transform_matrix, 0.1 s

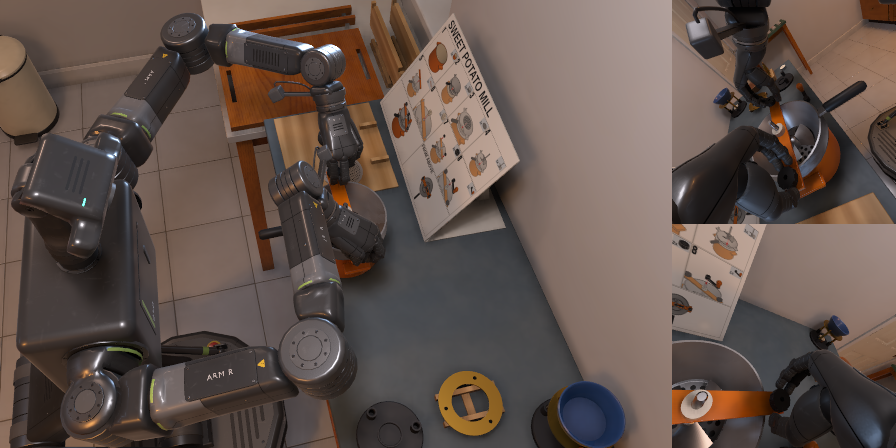R 467 27 153, 3 -2 -100, 88 -46 3, 30, tips 14 24 124, 24 69 125, 6 69 125, -10 40 59, -22 40 53. L 459 222 154, 0 -3 -100, -13 99 -3, 29, tips 15 -25 124, 24 -69 125, 6 -68 125, -10 -41 58, -22 -40 53. Base. Camera 306 -509 1182, 11 50 -86, 98 -20 1
right matrix: 0.465 0.885 0.027 0.467 0.885 -0.465 -0.019 0.027 -0.004 0.032 -0.999 0.153; gripper: 0.030; thumb: 0.014 0.024 0.124; index: 0.024 0.069 0.125; middle: 0.006 0.069 0.125; ring: -0.010 0.040 0.059; little: -0.022 0.040 0.053
left matrix: -0.991 -0.132 -0.002 0.459 -0.132 0.991 -0.034 0.222 0.007 -0.033 -0.999 0.154; gripper: 0.029; thumb: 0.015 -0.025 0.124; index: 0.024 -0.069 0.125; middle: 0.006 -0.068 0.125; ring: -0.010 -0.041 0.058; little: -0.022 -0.040 0.053
base: 0.000 0.000 0.000

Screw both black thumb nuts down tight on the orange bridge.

right matrix: 0.464 0.885 0.025 0.467 0.886 -0.464 -0.020 0.028 -0.006 0.031 -0.999 0.152; gripper: 0.031; middle: 0.006 0.070 0.125; ring: -0.010 0.041 0.063; little: -0.021 0.038 0.056
left matrix: -0.991 -0.133 -0.003 0.460 -0.133 0.991 -0.033 0.223 0.007 -0.032 -0.999 0.154; thumb: 0.015 -0.025 0.123; middle: 0.006 -0.069 0.125; ring: -0.010 -0.042 0.058; little: -0.021 -0.040 0.052
